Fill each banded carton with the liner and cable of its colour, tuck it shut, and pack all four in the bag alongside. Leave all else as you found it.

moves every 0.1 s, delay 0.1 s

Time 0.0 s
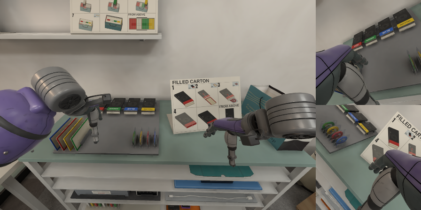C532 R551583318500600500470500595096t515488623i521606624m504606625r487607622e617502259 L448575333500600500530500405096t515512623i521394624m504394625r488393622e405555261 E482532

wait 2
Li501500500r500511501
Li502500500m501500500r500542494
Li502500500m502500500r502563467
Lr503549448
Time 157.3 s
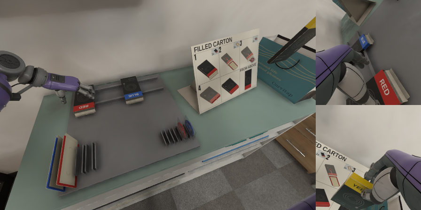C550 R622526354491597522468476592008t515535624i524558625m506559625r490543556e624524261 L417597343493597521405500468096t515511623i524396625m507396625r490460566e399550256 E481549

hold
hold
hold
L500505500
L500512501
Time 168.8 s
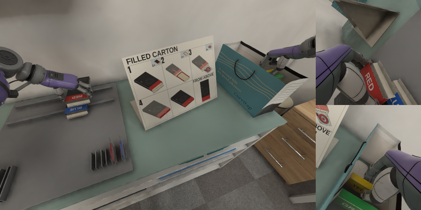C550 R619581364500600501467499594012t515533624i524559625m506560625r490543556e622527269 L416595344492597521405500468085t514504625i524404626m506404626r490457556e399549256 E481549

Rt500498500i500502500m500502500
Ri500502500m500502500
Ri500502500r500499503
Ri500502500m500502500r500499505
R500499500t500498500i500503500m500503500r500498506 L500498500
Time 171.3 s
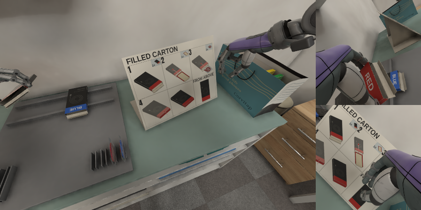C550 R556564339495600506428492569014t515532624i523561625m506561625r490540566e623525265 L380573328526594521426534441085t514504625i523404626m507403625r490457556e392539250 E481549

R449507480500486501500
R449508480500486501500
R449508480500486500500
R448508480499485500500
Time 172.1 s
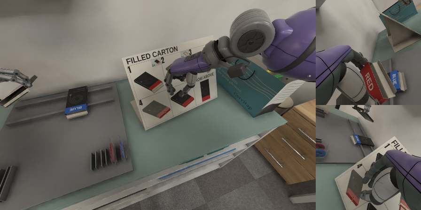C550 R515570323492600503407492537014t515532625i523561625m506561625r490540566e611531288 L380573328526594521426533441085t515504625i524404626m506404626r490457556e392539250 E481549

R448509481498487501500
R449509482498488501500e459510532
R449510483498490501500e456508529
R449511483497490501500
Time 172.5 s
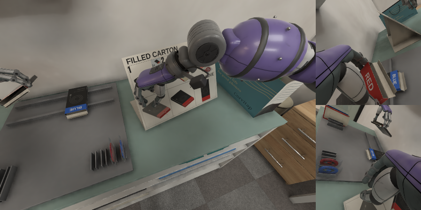C550 R492574314491600499402492518014t515532625i523561625m506561625r490540566e594536303 L380573328526594521426533441085t515504625i524404626m506404626r490457556e392539250 E481549

R448512483496491501500
R449511484495491502500
R448511484495491502500 Lt499494501
R447512484495491502500e448510510
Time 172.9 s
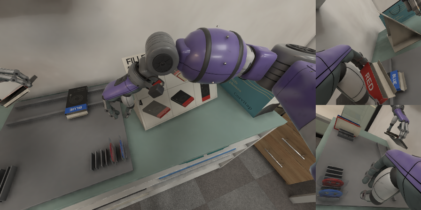C550 R470579307491599492400491504014t515532625i523561625m506561625r490540566e573542313 L380573328526594521426533441085t515504625i524404626m506404626r490457556e392539250 E481549

R449512484496491502500
R448512484496491502500
R449512484496491502500 L500500500
R453511486496492502500
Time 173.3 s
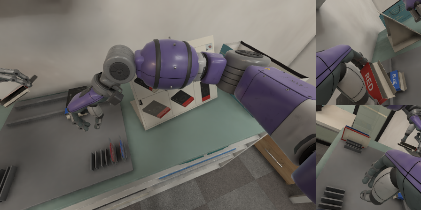C550 R448584300491598483401489491014t515532625i523561625m506561625r490540566e550546316 L380573328526594521426533441085t514504625i524404626m506404626r490457556e392539250 E481549

R459509488496493501500
R469507491497495501500
R478505494499497501500
R489502497500498501500
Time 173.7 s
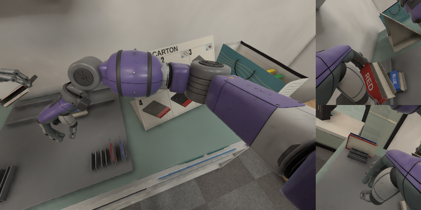C550 R430588294492597477403487481014t515532625i523561625m506561625r490540566e531551312 L380573328526594521426534441085t514504625i524404626m506404626r490457556e392539250 E481549

hold
hold
hold
hold
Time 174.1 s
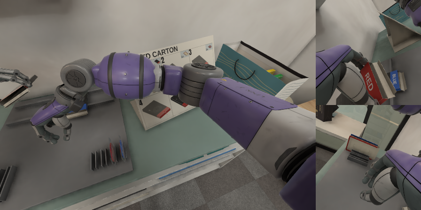C550 R427588293492597476403487479014t515532625i523561625m506561625r490540566e528551311 L380573328526594521426534441085t514504625i524404626m506404626r490457556e392539250 E481549

hold
Lt501494501
hold
hold
hold
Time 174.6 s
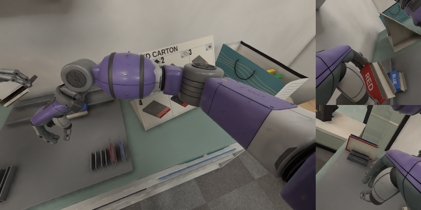C550 R427588293491597476403486479014t515532625i523561625m506561625r490540566e528551311 L380573328526594521426534441085t514504625i524404626m506404626r490457556e392539250 E481549

hold
B500503500
B500508500
B500514500
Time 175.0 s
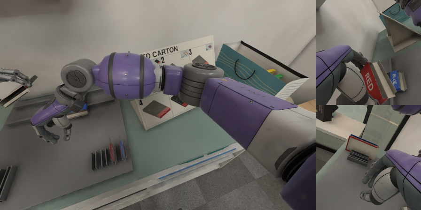C550 R427588293491597476403486479014t515532625i523561625m506561625r490540566e528551311 L380573328526594521426533441085t514503625i524404626m506404626r490457556e392539250 E481549

B500518500
B500522500
B500526500
B500529501
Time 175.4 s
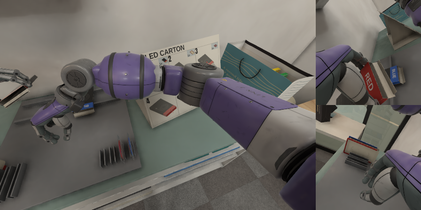C550 R427588293491597476403486479014t515532625i523561625m506561625r490540566e529551312 L380573328526594521426533441085t514503625i524404626m506404626r490457556e393539250 E481549

B500532501
B500534500
B500536500
B500537500
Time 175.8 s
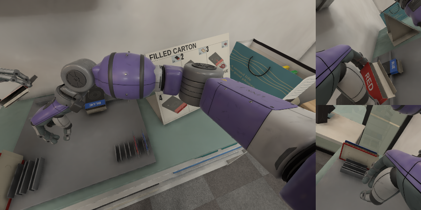C550 R427588293491597476403486479014t515532625i523561625m506561625r490540566e530551312 L380573328526594521426533441085t514503625i524404626m506404626r490457556e394539251 E481549

B500538500
R500500500 B499538500
B499538501
B500536501
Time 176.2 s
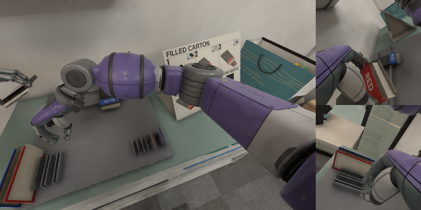C550 R427588293492597476403486479014t515532625i523561625m506561625r490540566e530551312 L380573328526594521426534441085t514504625i524404626m506404626r490457556e394539251 E481549

B500535500
B500532500
B500529500
B500526500
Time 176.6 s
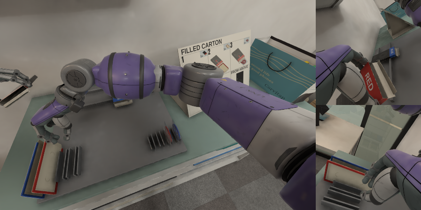C550 R427588293491597476403486479014t515532625i523561625m506561625r490540566e530551312 L380573328526594521426534441085t514504625i524404626m506404626r490457556e394539251 E481549

B500522500
B500518501
B500514501
B500509500
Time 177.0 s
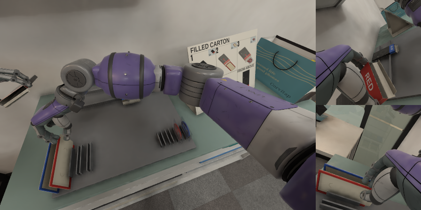C550 R427588293492597476403487479014t515532625i523561625m506561625r490540566e529551312 L380573328526594521426534441085t514504625i524404626m506404626r490457556e393539250 E481549

hold
hold
hold
R500500500
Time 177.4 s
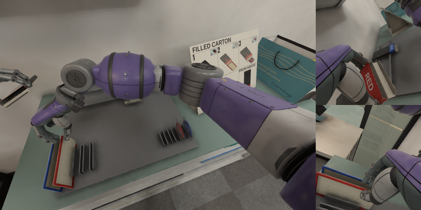C550 R427588293491597476403486479014t515532625i523561625m506561625r490540566e528551311 L380573328526594521426534441085t514504625i524404626m506404626r490457556e392539250 E481549

hold
hold
hold
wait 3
R497500499501500498500
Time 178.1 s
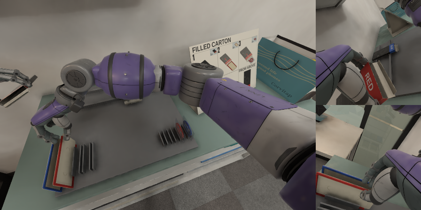C550 R427588293491597476403486479014t515532625i523561625m506561625r490540566e528551311 L380573328526594521426534441085t514504625i524404626m506404626r490457556e392539250 E481549

R493500498501500497500
R491501498501500496500
R491501498502501495500
R491501498502501495500
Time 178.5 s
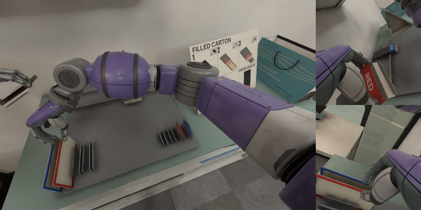C550 R425588293495597477403490479014t515532625i523561625m506561625r490540566e524550310 L380573328526594521426534441085t514504625i524404626m506404626r490457556e392539250 E481549

R492500498501500496500
R495500499
hold
hold
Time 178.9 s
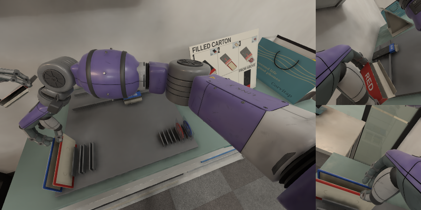C550 R422589292501598479402496480014t515532625i523561625m506561625r490540566e519547309 L380573328526594521426534441085t514504625i524404626m506404626r490457556e392539250 E481549

hold
hold
hold
hold
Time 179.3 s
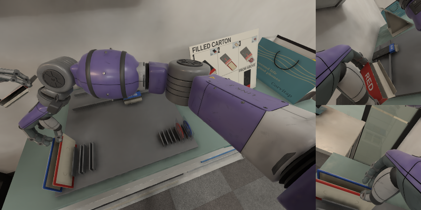C550 R422589292501598479402496480014t515532625i523561625m506561625r490540566e519547309 L380573328526594521426534441085t514504625i524404626m506404626r490457556e392539250 E481549

hold
hold
hold
hold
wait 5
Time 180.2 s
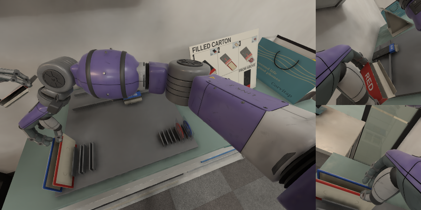C550 R422589292501598479402496480014t515532625i523561625m506561625r490540566e519547309 L380573328526594521426534441085t514504625i524404626m506404626r490457556e392539250 E481549

hold
hold
hold
hold
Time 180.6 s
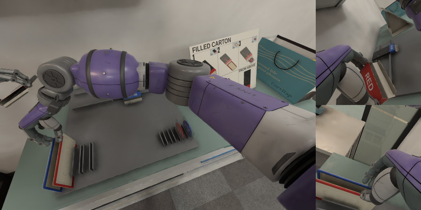C550 R422589292501598479402496480014t515532625i523561625m506561625r490540566e519547309 L380573328526594521426534441085t514504625i524404626m506404626r490457556e392539250 E481549

hold
hold
hold
R501504500
R502509501
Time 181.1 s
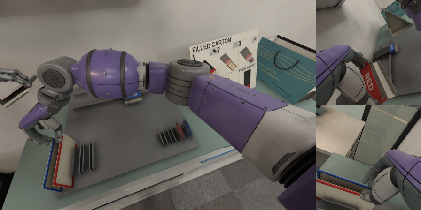C550 R422589292501598479402496480014t515532625i523561625m506561625r490540566e519547309 L380573328526594521426534441085t514504625i524404626m506404626r490457556e392539250 E481549

R502514501
R502516501
R502517501501500499500
R502514501
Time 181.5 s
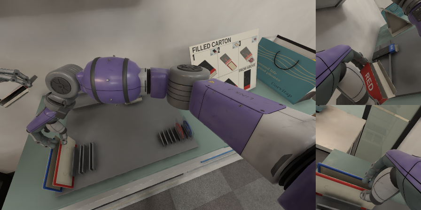C550 R423595292501598479402496480014t515532625i523561625m506561625r490540566e519550308 L380573328526594521426534441085t514504625i524404626m506404626r490457556e392539250 E481549

R501510500500500500500
R502512500t500503500i500498500m500498500
R502512500t500506500i500495500m500497501
Rm500497501
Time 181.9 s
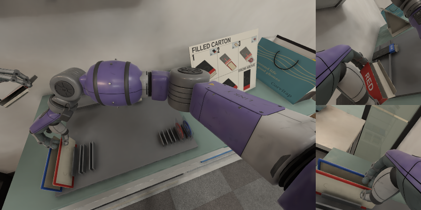C550 R422596293498598480402494480011t515534625i523560625m507559624r490540566e520552308 L380573328526594521426534441085t514504625i524404626m506404626r490457556e392539250 E481549

Rt500505500i500495500m500498501
Rt499500500i500495500m500503502
Ri500495500
Rt500505498i500499499m500501501
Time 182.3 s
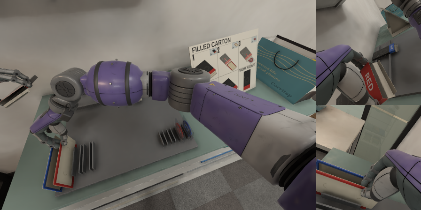C550 R422596293498598480402494480003t515537625i523554626m507555624r490540566e520552308 L380573328526594521426534441085t514504625i524404626m506404626r490457556e392539250 E481549

Rt501514496i499496498m499497499r500500498
Rt502521492i498493496m499494497r500500497
Rt502522491i498491496m499493497r500500497
Rr500500497
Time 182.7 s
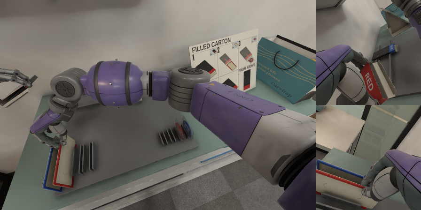C550 R422596293498598480402494480000t515540624i523553625m506555623r490540564e520552308 L380573328526594521426534441085t514504625i524404626m506404626r490457556e392539250 E481549

Rr500500497
Rr500500497
Rr500500497
hold
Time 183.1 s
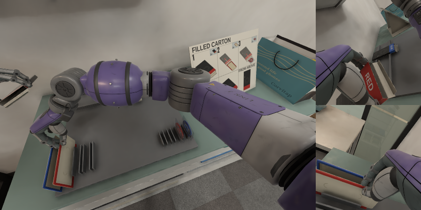C550 R422596293498598480402494480000t515540624i523553625m506555623r490540560e520552308 L380573328526594521426534441085t514504625i524404626m506404626r490457556e392539250 E481549

Rr500501498
hold
R502510500
R501508500r500501498
R501501499 L502501502499498500500
R500492499 L506502502497496500500
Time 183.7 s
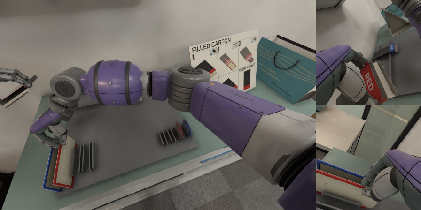C550 R423596293499598480402495480000t515540624i523553625m506555623r490542556e520552308 L380573328526594521427533441085t514504625i524404626m506404626r490457556e392539250 E481549

R500477499e497483504 L513503502495493501500
R501463499500501499500t502517493i498493497m500493497r500501500e499475507 L519503503493489501500
R506460502499503498500t502514495i499494498m500495498 L524504504492486501500
R512462504498505498500 L528506505491485501500
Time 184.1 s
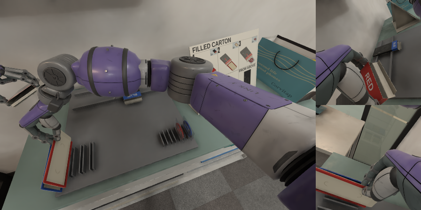C550 R423585293501598480402497481000t515540624i523554625m506555624r490543556e520546310 L386574329522596516435527429085t514503625i524404626m506404626r490457556e389543243 E481549

R521472508498508497500 L529506505491485500500
R530483510497512495500i498493497m499494497 L529505505490484500500
R536491512496515494500t502517494i498492497m499493497 L528505505490484501500
R540496514495517493500t502515494i498493497m499494497 L529505506490483501500
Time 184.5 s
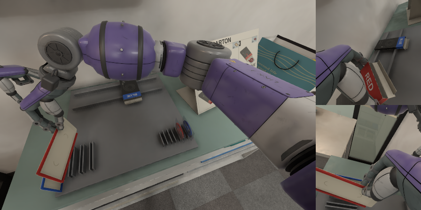C550 R434574296503597476400502495000t515540624i524554625m506555624r490543556e528539314 L398577330518598506453514413085t514503625i524404626m506404626r490457556e387545237 E481549

R541498514495517493500t502517493i498492497m500493497e540491508 L529506505490483501500
R541499514496517493500t502519492i498491496m500492496 L528506505490484501500e502494508
R542498514496518493500i498490496 L528505506490484500500
R542499514495518493500t502516494i498492497m499493497 L529504506491484501500
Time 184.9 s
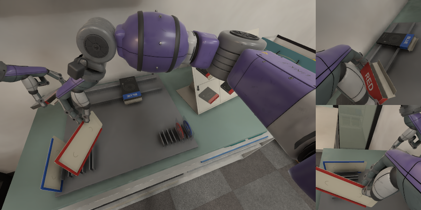C550 R451573301505595469403512521000t515541624i523554625m507555624r490543556e545536317 L410579332516599496475500403085t514503625i524404626m506404626r490457556e387544238 E481549

R541499514495517493500t501514494i498493497m499494497 L528506504494486502500
R542499514496517492500t502516494i498492497m499493497 L528505502498488502500
R541498514496517492500t501514495i499493497m500494498 L527503500503492503500
R541498514495517493500 L528503499509496505500
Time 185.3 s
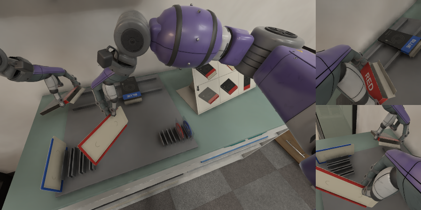C550 R469573307505592461413523544000t515540624i523554625m506555624r490543556e561534317 L422581334515599492494493400085t514503625i524404626m506404626r490457556e389543243 E481549

R542499514495517493500t502517494i499492497m500494497 L528502497514499506500
R541499513496517493500t501514495i499494498m499495498e534492490 L528502496516500506500
R539499513496518493500t502516494i498493497m499494497e529491490 L528502495518501507500
R535500513496517493500t501513494i498493497m499495497e525493490 L528503495518502507500e500512493
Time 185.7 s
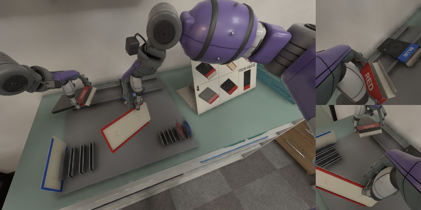C550 R487572313502589454430534563000t515540624i524554625m506555624r490543556e576532313 L433582333506599513496513401085t514503625i524404626m506404626r490457556e389547240 E481549

R530501513495517493500t501514494m500494497 L528503496517502507500
R523501512495517493500 L527502497518501507500
R517503512496517492500t501514495m500495498 L528503496518501507500
R513504511496517493500 L527503496518501507500
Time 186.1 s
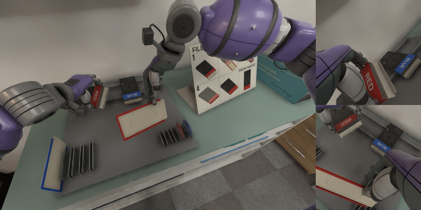C550 R499572317499585448452545575000t515540624i523554625m506555624r490543556e585529309 L445583332496592539491538408085t515504625i524404626m506404626r490457556e390553238 E481549

R511504510496517493500i499494498 L527503497518501507500
R511505510496517493500 L526503497518501507500
R510504511496517493500 L524503497516501506500
R510504510496518493500 L521503498514501505500e514520501
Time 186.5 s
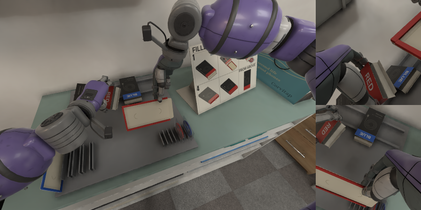C550 R503574322493582444478554581000t515540624i523554625m506555624r490543556e586529309 L456583331489578561485559421085t515504625i524404626m506404626r490457556e396565238 E481549

R510504510496517493500 L515502499510501504500
R511504510496518493500 L510502499506500503500t499493501m500501499
R511504510496517493500 L504500499503500502500
R510504510496517493500
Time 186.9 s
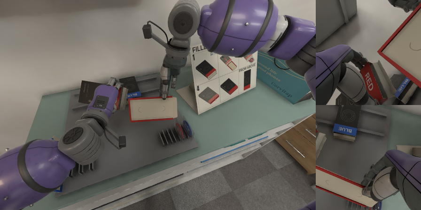C550 R508575326486580441505560580000t515540624i523554625m506555624r490543556e585528309 L462584331486569571481568429084t514503625i524404626m506403626r490457556e400572238 E481549

R505503510496515494500e494495503
R500503509497513495500
R494503507498509496500
R490503506499505498500
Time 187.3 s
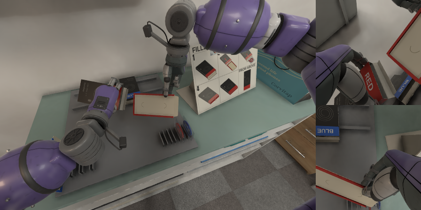C550 R509577330480578441526563573000t515540624i523554625m506555624r490543556e583527310 L462584331485569571480568430084t514503625i524404626m506403625r490457556e401572238 E481549

R490502504500502499500 Lt501494501
R492501502
R495500501 L500500500
hold
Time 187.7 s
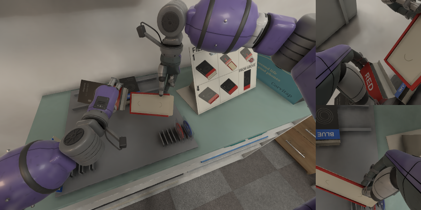C550 R505577332479578441529563572000t515540624i523554625m506555624r490543556e578527312 L462584331485569571480568430084t514503625i524404626m506403625r490457556e401572238 E481549

hold
hold
R498498501499498503500
R494496502498496505500
R490496504498495505500
